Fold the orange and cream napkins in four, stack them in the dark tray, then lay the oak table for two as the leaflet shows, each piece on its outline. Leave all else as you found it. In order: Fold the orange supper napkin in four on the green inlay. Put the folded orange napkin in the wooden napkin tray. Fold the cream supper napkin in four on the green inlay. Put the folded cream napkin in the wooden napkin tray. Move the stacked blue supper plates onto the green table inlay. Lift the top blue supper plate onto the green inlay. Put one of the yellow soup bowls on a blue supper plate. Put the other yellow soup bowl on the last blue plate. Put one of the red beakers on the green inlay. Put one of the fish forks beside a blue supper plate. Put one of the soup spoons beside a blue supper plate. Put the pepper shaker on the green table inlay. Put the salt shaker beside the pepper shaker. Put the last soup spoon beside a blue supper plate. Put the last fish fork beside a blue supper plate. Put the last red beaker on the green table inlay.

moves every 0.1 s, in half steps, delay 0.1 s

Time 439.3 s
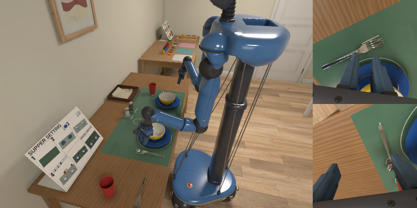C535 R557708648482597516454506412092e588680567 L476714453486599500437491577024e560681453

L498512407500472494500
L499516407498472494500
L499516407499470496500
L500518409501470496500
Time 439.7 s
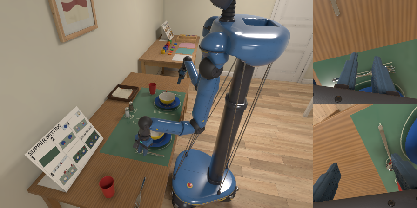C535 R557708648482597516454506412092e588680567 L475717430490600499419493559028e555681451

L498518409501470496503
L498520409500472494500
L497522414500476494500
L496526416501478496500
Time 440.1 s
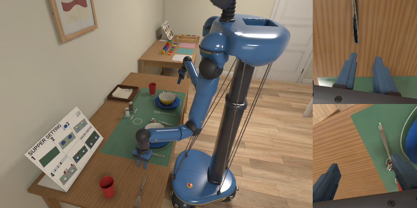C535 R557708648482597516454506412092e588680567 L475721409494600498408495539031e548679446

L496532418501480496500
L498534426500482494500
L498526447501488496500
L499516467501492498500
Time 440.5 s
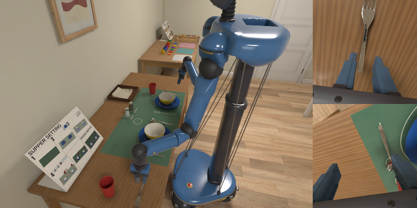C535 R557708648482597516454506412092e588680567 L474728392499600499403499524031e540677438

L500508485
hold
hold
hold
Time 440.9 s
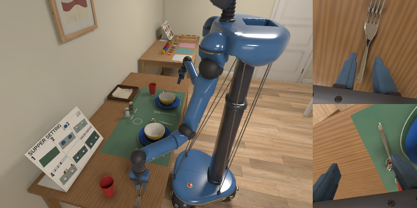C535 R557708648482597516454506412092e588680567 L474731387500600500402500520031e538676435

hold
L498504499
L498506499
L498512501
